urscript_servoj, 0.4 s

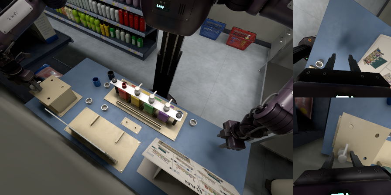R joints 82 42 -127 28 -60 33 -106, 544 -562 133, 0 0 -100, -24 97 0, 51. L joints 78 73 -110 94 -59 -6 36, 405 417 98, 0 0 -100, 97 26 0, 41. Torso joints 891. Base. Camera 703 129 719, -51 -18 -84, -39 92 4
servoj([1.4269, 0.7382, -2.2221, 0.4955, -1.0492, 0.5773, -1.8576]) # right
rq_move(137) # right
servoj([1.3647, 1.2726, -1.9210, 1.6487, -1.0254, -0.0966, 0.6226]) # left
rq_move(160) # left
set_torso([0.891])
set_base([0.000, 0.000, 0.0000])

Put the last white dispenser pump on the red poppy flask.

servoj([1.3705, 0.6881, -2.2566, 0.4087, -1.0101, 0.6441, -1.8424]) # right
rq_move(230) # right
servoj([1.3648, 1.2737, -1.9210, 1.6504, -1.0253, -0.0973, 0.6229]) # left
set_base([0.000, 0.000, 0.0001])
